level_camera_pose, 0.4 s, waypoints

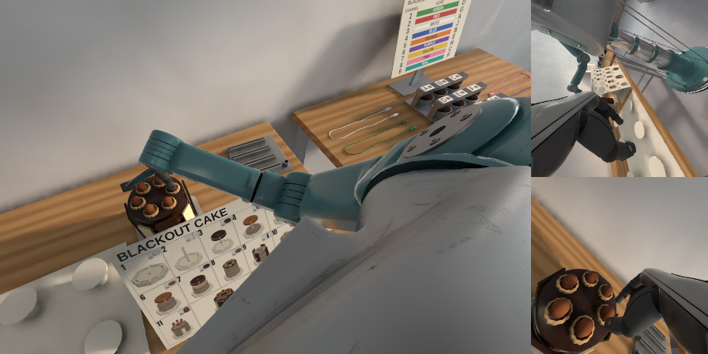R -259 557 423, -1 100 -1, -48 0 87, 18, tips 15 23 124, 16 70 125, 6 43 73. L -539 486 -263, -29 87 40, -79 2 -61, 24, tips 15 -20 124, 15 -74 126, 7 -43 74. Base. Head -48 52. Camera 1609, 0 79 61, 100 0 0
R435639356499600499452500587018t500500500i500500500m500500500 L365622184471587540421502439024t500500500i500500500m500500500 B500500500 E500500

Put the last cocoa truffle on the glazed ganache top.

R445630361500600500443500582018i499500500m499500501
